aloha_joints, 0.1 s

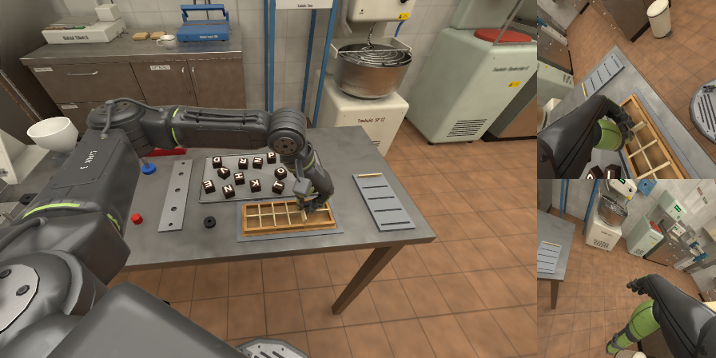R joints 144 77 -97 101 95 -99 24, 391 -413 348, 0 0 -100, 100 0 0, 96, tips 15 -12 123, 21 106 124, 4 106 125, -13 107 122, -28 104 102. L joints 84 43 -85 115 79 -70 13, 422 102 45, -9 23 -97, -51 82 24, 0, tips 14 -39 124, 24 -54 125, 6 -54 125, -10 -42 56, -22 -42 51. Torso joints 395. Base. Head 27 47. Camera 94 34 484, 61 31 -73, 45 -89 0
[1.469, 0.758, -1.490, 2.003, 1.375, -1.227, 0.228, 0.00, 0.014, -0.039, 0.124, 0.024, -0.054, 0.125, 0.006, -0.054, 0.125, -0.010, -0.042, 0.056, -0.022, -0.042, 0.051, 2.507, 1.348, -1.688, 1.757, 1.666, -1.722, 0.413, 1.00, 0.015, -0.012, 0.123, 0.021, 0.106, 0.124, 0.004, 0.106, 0.125, -0.013, 0.107, 0.122, -0.028, 0.104, 0.102, 0.395, 0.000, 0.000, 0.000, 0.463, 0.812]

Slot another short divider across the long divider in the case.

[1.461, 0.755, -1.493, 1.997, 1.367, -1.219, 0.227, 0.00, 0.014, -0.051, 0.120, 0.023, -0.047, 0.123, 0.006, -0.047, 0.123, -0.010, -0.042, 0.056, -0.021, -0.041, 0.051, 2.507, 1.348, -1.688, 1.757, 1.666, -1.723, 0.413, 1.00, 0.015, -0.012, 0.123, 0.021, 0.106, 0.124, 0.004, 0.106, 0.125, -0.013, 0.107, 0.122, -0.028, 0.104, 0.102, 0.395, 0.000, 0.000, 0.000, 0.463, 0.812]
